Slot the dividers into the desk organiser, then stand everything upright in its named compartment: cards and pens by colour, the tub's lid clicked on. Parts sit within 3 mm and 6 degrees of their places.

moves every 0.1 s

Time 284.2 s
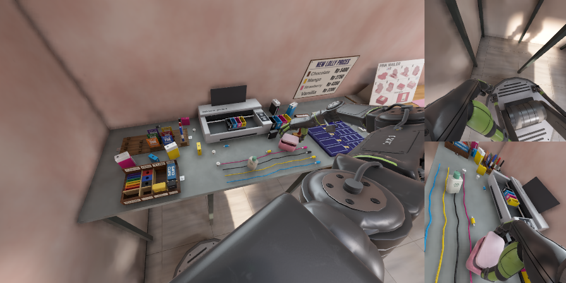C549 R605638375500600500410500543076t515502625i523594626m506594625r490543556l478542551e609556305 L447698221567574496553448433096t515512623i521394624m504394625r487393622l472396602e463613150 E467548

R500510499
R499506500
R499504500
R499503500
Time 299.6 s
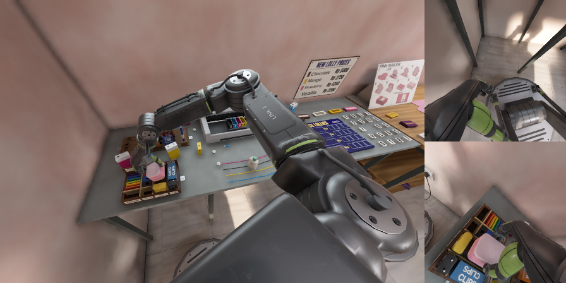C549 R439628326521597514405523479052t515511625i524578625m507578625r490543556l478542551e522550337 L448698221567574496553448433096t515512623i521394624m504394625r487393622l472396602e465613150 E467548

Rt501514498i500493499m499493498
R501500499501500500500t501515498
R502501498503499501500t501513498
R503503497503499502500t500512499i499494500m500494499
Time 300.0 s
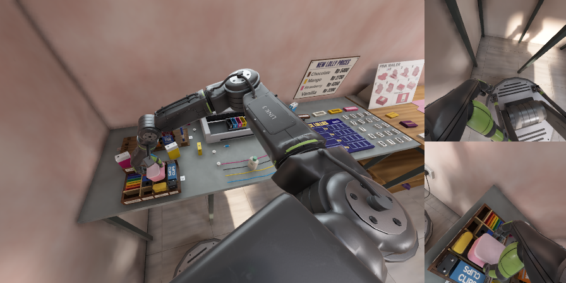C549 R439628326520597516405523478051t516511624i524578625m506578625r490543556l478542551e522549337 L448698221567574496553448433096t515512623i521394624m504394625r487393622l472396602e465613150 E467548

R503506498502499501500t500511499i499495500m500495499
R502509499t500510499
R500508499t500509499i500496499m500496499
R500505499t500508499
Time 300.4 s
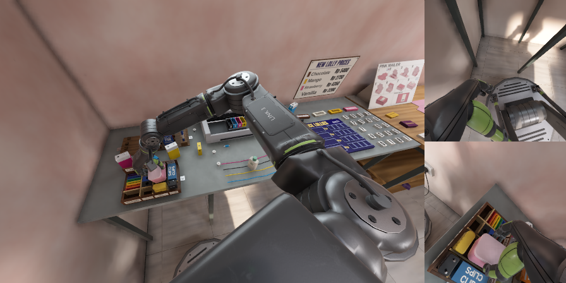C549 R440632325519597518405523478052t515511624i523578625m506578625r490543556l478542551e522551337 L448698221567574496553448433096t515512623i521394624m504394625r487393622l472396602e465613150 E467548

R499502496t500508500r500500501l500500501
R499502495t500511500m500495499e497498499
R501503496500500501500t500513499i500495500m500494499r499500500e497497499
R503504500499501503500t501515499i500494500m500493499l500500499e506503502
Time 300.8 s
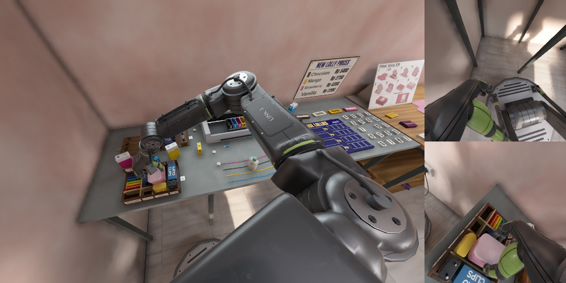C549 R439634324518597518405522478051t515511625i524578625m506578625r490543557l478542552e520551336 L448698221567574496553448433096t515512623i521394624m504394625r487393622l472396602e465613150 E467548

R506506503495501507500i499493500e518512505
R508506506492501511500t501513499m500494499e528516507
R510509507490501513500t500511499i499495499r500501499e531522506
R508507507491500513500t500508499i500496499m500496499e528520504
